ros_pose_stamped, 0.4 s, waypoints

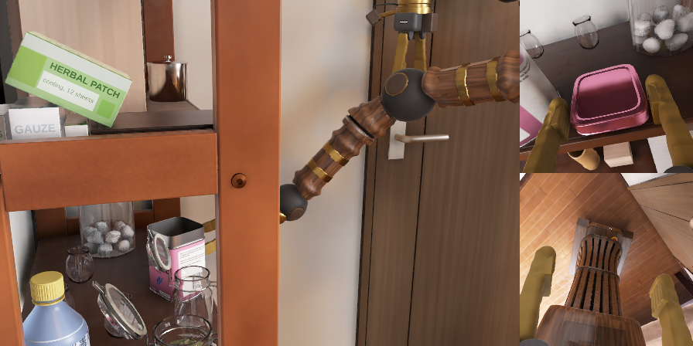R 428 45 333, 0 0 -100, 0 -100 0, 100. L 657 465 34, 54 78 -31, 82 -57 0, 80. Camera -39 1127 429, 60 -76 -26, -78 -62 0
right_pose: {position: {x: 0.4283, y: 0.0454, z: 0.3325}, orientation: {x: 1.000, y: 0.000, z: -0.001, w: 0.001}}
right_gripper: {position: 0.1000}
left_pose: {position: {x: 0.6573, y: 0.4653, z: 0.0339}, orientation: {x: -0.716, y: -0.377, z: -0.520, w: 0.273}}
left_gripper: {position: 0.0802}

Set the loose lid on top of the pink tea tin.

right_pose: {position: {x: 0.4283, y: 0.0453, z: 0.3326}, orientation: {x: 1.000, y: 0.000, z: 0.000, w: 0.001}}
left_pose: {position: {x: 0.6551, y: 0.4657, z: 0.1232}, orientation: {x: -0.682, y: -0.424, z: -0.495, w: 0.331}}
left_gripper: {position: 0.0710}
